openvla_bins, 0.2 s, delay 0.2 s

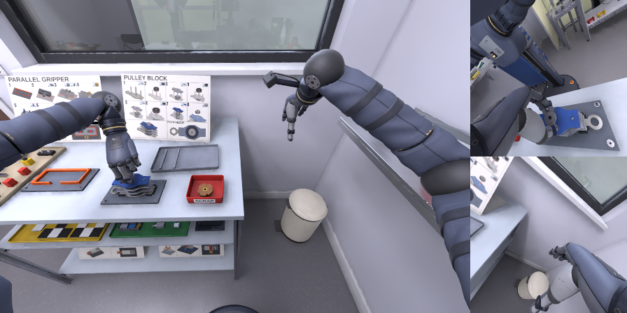R 172 -96 542, 0 75 66, 11 -66 74, 96, tips 15 -12 123, 21 106 124, 4 106 125, -13 107 122, -28 104 102. L -343 62 536, 0 75 66, -42 -61 68, 23, tips 15 -26 124, 24 -63 125, 6 -63 125, -10 -43 56, -22 -42 51. Base. Camera 491, 0 -75 -66

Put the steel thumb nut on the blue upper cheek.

128 128 128 128 128 128 255 128 128 128 128 128 128 128 128 128 128 128 128 128 128 128 128 128 128 128 79 85 79 128 131 128 128 126 128 128 126 128 128 128 128 128 128 128 128 128 128
